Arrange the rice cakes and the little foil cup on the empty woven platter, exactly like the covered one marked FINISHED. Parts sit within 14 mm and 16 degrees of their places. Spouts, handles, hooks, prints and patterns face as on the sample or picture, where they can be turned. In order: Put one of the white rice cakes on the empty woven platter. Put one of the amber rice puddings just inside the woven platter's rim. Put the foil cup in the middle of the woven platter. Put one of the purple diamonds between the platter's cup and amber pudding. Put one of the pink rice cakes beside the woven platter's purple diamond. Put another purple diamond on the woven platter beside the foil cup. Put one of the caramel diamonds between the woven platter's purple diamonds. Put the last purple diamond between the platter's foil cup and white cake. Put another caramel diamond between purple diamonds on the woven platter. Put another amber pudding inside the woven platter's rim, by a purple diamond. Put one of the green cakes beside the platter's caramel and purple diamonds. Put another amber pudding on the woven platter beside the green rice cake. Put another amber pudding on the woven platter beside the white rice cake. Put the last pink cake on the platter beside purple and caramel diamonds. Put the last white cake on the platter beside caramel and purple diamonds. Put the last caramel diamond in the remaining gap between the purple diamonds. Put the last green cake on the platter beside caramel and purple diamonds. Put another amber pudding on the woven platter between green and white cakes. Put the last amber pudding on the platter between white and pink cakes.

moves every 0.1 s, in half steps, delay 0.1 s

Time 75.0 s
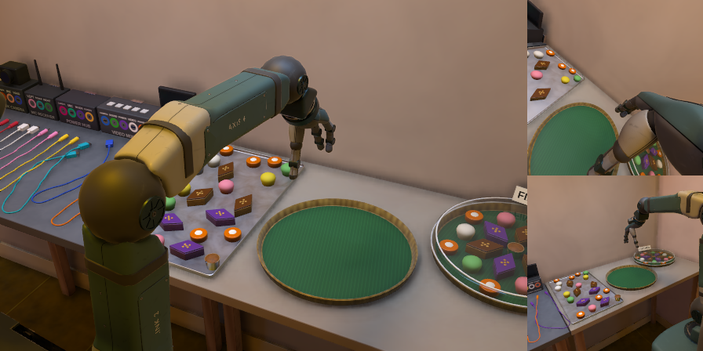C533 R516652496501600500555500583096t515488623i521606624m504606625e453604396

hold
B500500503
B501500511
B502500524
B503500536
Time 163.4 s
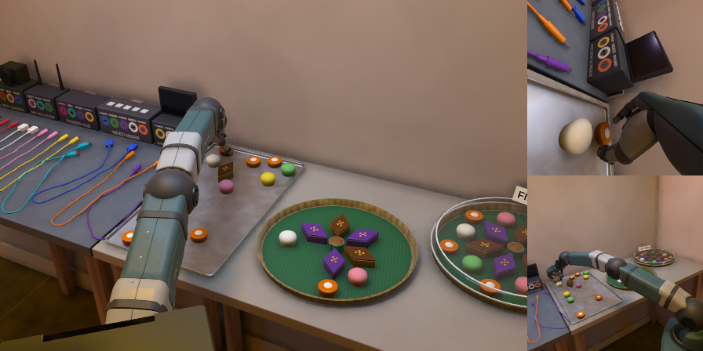C533 R469709611537589525466488593028t515517624i515576625m507544574e451662484

R500508500t500504500i500496500
Ri500496500
Rt500503500i500496500
Rt500504500i500496500
Rt500501500i501499500
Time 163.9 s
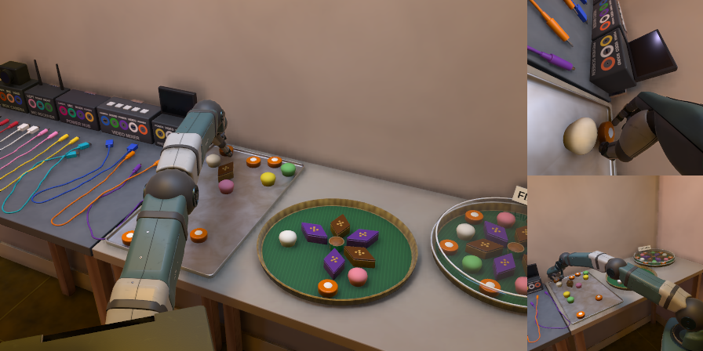C533 R469711611537589525466488593021t515522624i515571625m507544574e451662484

Rt500503499i501497499m500500498
R500498500m500500497
R500490500t500504500i500496500m500500497
R500478500i500496500m500500497
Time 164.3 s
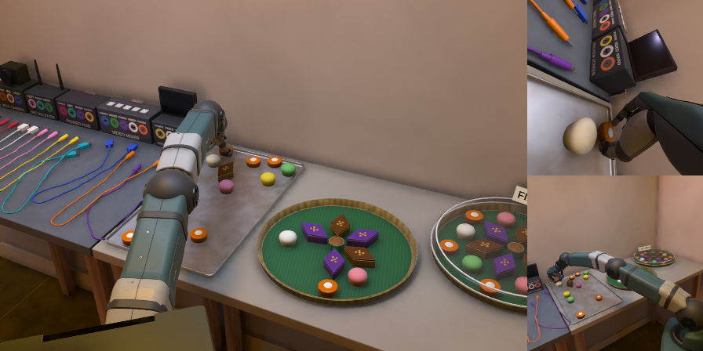C533 R469710611537589525466488593020t515522624i515571625m507544571e451662484

R500462500
R503454497t500504499i500495499m500500498
R520458480500504500500t500505499
R542468458500506500500
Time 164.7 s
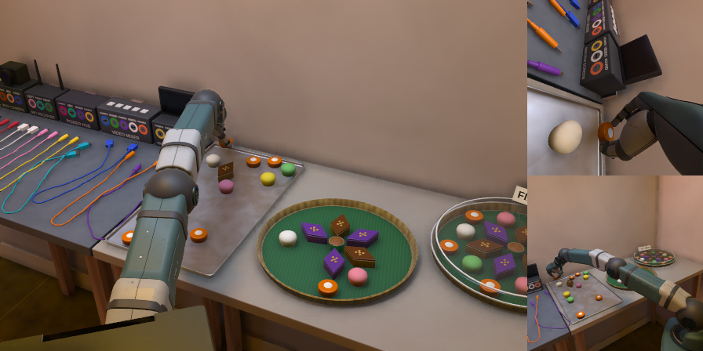C533 R470702610538589525467488594019t515523624i515570625m507544568e452659483

R561476436500510500500
R571484426500512500500
R577490422498514501500
R578492419498514501500
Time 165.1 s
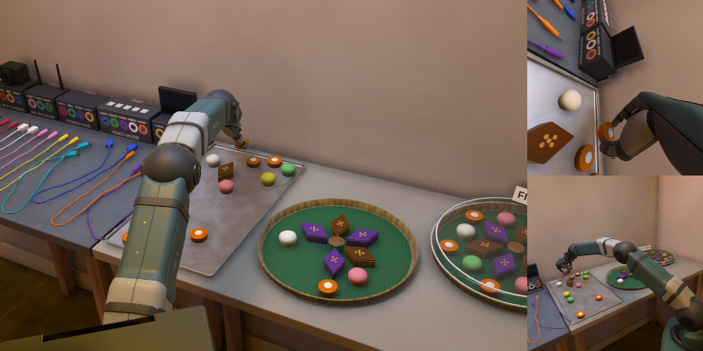C533 R482698598539589523473487596018t515523624i515570625m507544568e455643475

R578494419498514501500
R579494421500514500500
R582496422500516500500
R581498420498516501500
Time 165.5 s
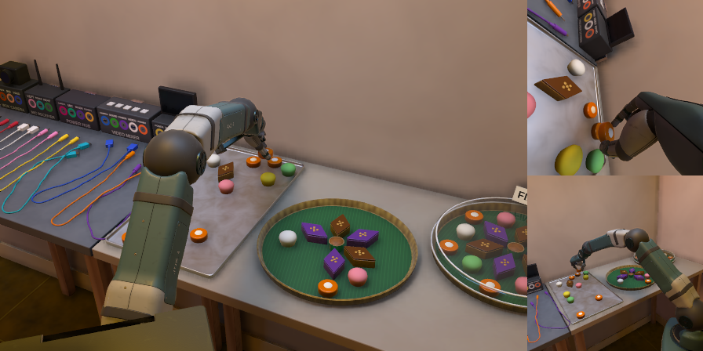C533 R498697581541589519483487598018t515524624i515569625m507544568e459631463

R581498420498516501500
R581498420497516499500
R581500420499516498500
R581500420500518500500
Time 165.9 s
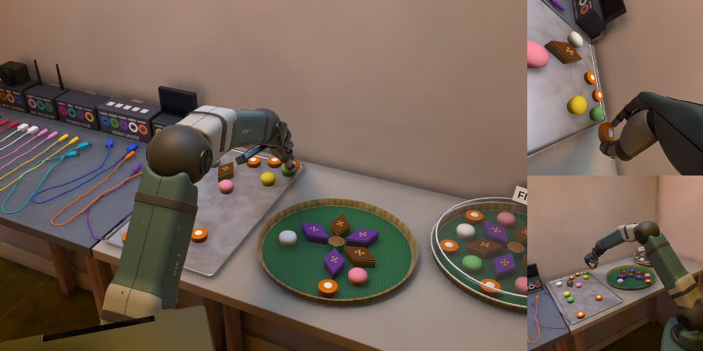C533 R514697565543589514495487599018t515524624i515569625m507544568e462623454

R581500420500518500500
R581500420498518501500
R581502420498518501500
R581502420500518500500
